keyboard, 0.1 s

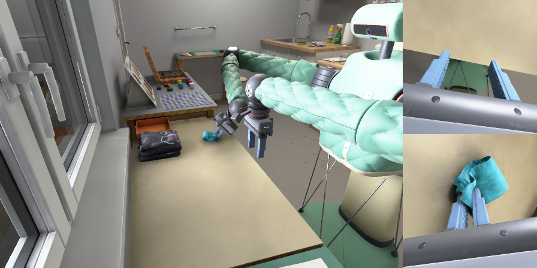R 50 556 1085, -49 81 31, -70 -58 42, 9. L 167 416 706, 0 100 0, -24 0 97, 60. Base. Camera 577, -2 45 89, 100 4 0

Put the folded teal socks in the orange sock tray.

R> a1 r2 x5
